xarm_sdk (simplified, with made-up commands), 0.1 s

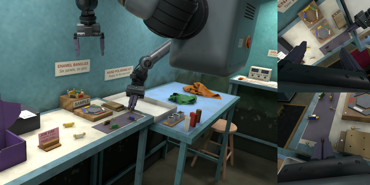R 408 -172 24, -29 71 -64, 92 38 0, 7. L 517 21 293, 0 -14 -99, -71 -70 10, 94. Base. Camera -237 770 436, 52 -81 -28, -82 -56 9
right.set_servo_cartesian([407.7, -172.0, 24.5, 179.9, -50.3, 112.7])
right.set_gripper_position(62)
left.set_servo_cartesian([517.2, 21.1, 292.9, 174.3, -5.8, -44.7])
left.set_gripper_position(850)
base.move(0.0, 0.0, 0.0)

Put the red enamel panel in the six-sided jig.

right.set_servo_cartesian([407.6, -171.5, 29.5, 179.9, -50.3, 112.7])
right.set_gripper_position(0)
left.set_servo_cartesian([517.2, 21.0, 292.9, 174.3, -5.8, -44.7])
base.move(-0.1, 0.1, 0.0)
